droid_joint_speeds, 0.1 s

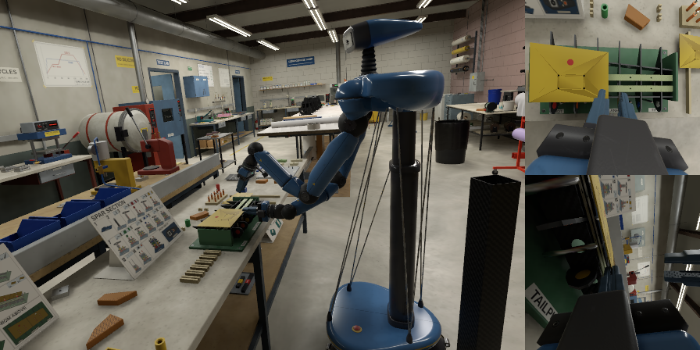R joints -50 23 56 -101 -48 15, 611 167 881, 100 6 1, -1 0 100, 2. L joints -7 27 108 -1 -107 2, 631 153 989, 47 -4 -88, -8 -100 0, 26. Torso joints 631. Base. Camera -33 1493 1434, 36 -90 -25, -93 -35 -9

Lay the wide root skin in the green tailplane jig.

[0.01, -0.02, -0.03, -0.04, 0.00, 0.06, 1.00, 0.00, 0.00, 0.01, 0.00, 0.00, 0.00, 0.72, 0.000, 0.000, 0.000, 0.00]
